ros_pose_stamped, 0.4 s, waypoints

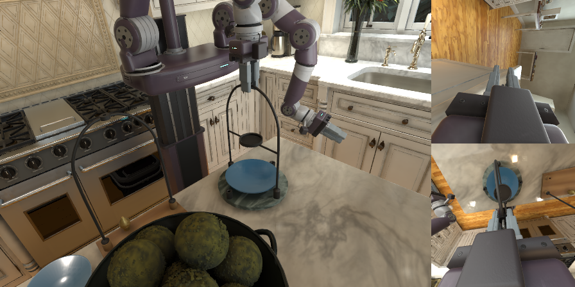R 388 -43 356, -1 0 -100, 1 -100 0, 17. L 484 344 60, 85 30 -44, 49 -12 86, 18. Base. Camera 863 -527 587, -69 51 -51, 63 77 -10
right_pose: {position: {x: 0.3880, y: -0.0431, z: 0.3555}, orientation: {x: 1.000, y: 0.003, z: -0.004, w: 0.002}}
right_gripper: {position: 0.0175}
left_pose: {position: {x: 0.4838, y: 0.3443, z: 0.0599}, orientation: {x: 0.582, y: 0.618, z: 0.470, w: 0.242}}
left_gripper: {position: 0.0183}
base: {forward: 0.0000, left: 0.0000, turn_left: 0.000}

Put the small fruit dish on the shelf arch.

right_pose: {position: {x: 0.3884, y: -0.0432, z: 0.3547}, orientation: {x: 1.000, y: 0.003, z: -0.005, w: 0.003}}
right_gripper: {position: 0.0425}
left_pose: {position: {x: 0.4839, y: 0.3443, z: 0.0600}, orientation: {x: 0.582, y: 0.618, z: 0.470, w: 0.242}}
base: {forward: 0.0001, left: 0.0001, turn_left: 0.000}
